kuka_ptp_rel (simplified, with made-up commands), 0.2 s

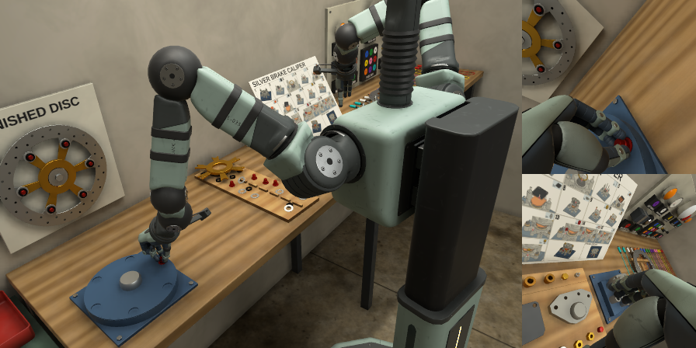R joints 157 27 31 122 70 -10 31, 454 -300 1069, 0 0 -100, 62 -79 0, 81, tips 13 -10 103, 18 89 104, 3 90 105, -11 90 102. L joints 145 30 -50 131 -37 26 -44, 358 443 896, 6 1 -100, -96 -28 -6, 5, tips 13 -29 105, 20 -46 106, 6 -47 105, -8 -35 51. Torso joints 723. Base. Camera -392 672 1511, 71 -51 -49, -62 -78 -8

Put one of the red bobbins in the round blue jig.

L: GRIP(4.0)
L: SET_thumb({thumb_x -0.9, thumb_y 4.8, thumb_z 1.2})
L: SET_index({index_x 0.8, index_y -3.3, index_z 1.0})
L: SET_middle({middle_x 0.4, middle_y -3.3, middle_z 0.8})
